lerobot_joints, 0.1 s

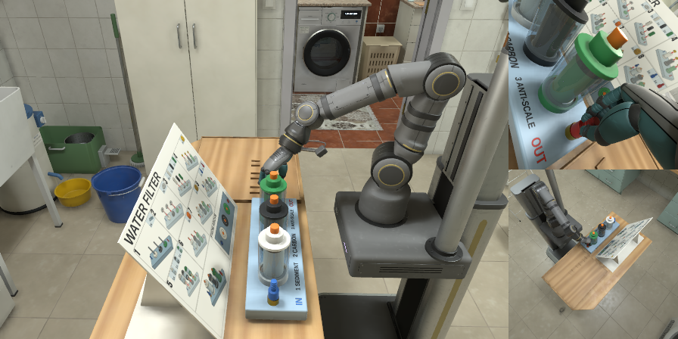R joints 16 -21 10 139 45 36 -66, 377 50 80, 2 3 -100, 87 48 3, 3, tips 12 31 104, 20 46 105, 5 48 104. Torso joints 457. Base. Camera 408 883 684, 2 -84 -55, -100 -2 0
{"j1.pos": 16.3, "j2.pos": -20.6, "j3.pos": 10.4, "j4.pos": 139.4, "j5.pos": 45.3, "j6.pos": 36.4, "j7.pos": -65.7, "grip.pos": 4, "thumb_x.pos": 12.1, "thumb_y.pos": 31.3, "thumb_z.pos": 104.2, "index_x.pos": 19.6, "index_y.pos": 46.2, "index_z.pos": 104.8, "middle_x.pos": 4.6, "middle_y.pos": 48.2, "middle_z.pos": 104.5, "t1.pos": 457.3, "forward.pos": 0.0, "left.pos": 0.0, "turn_left.pos": 0.0}

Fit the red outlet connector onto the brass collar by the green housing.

{"j1.pos": 16.5, "j2.pos": -21.1, "j3.pos": 10.5, "j4.pos": 139.1, "j5.pos": 44.4, "j6.pos": 37.2, "j7.pos": -64.7, "grip.pos": 0, "thumb_x.pos": 13.0, "thumb_y.pos": 43.5, "thumb_z.pos": 100.1, "index_x.pos": 18.2, "index_y.pos": 39.8, "index_z.pos": 102.5, "middle_x.pos": 4.6, "middle_y.pos": 42.7, "middle_z.pos": 102.0, "t1.pos": 457.2, "forward.pos": 0.0, "left.pos": -0.1, "turn_left.pos": 0.0}
